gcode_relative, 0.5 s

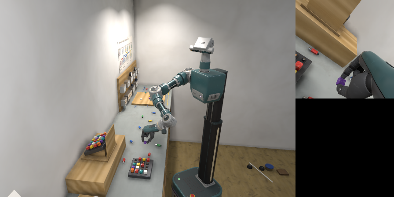R 577 116 99, 22 -16 -96, 81 -52 27, 6, tips 15 31 125, 16 59 126, 6 44 67, -10 41 60, -22 41 54. Base. Camera 1003 1137 866, -37 -85 -39, -92 40 0

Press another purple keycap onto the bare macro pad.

G91 G1 X12.6 Y35.4 Z-16.1 A-0.2 B-0.3 C-0.4 S0.0
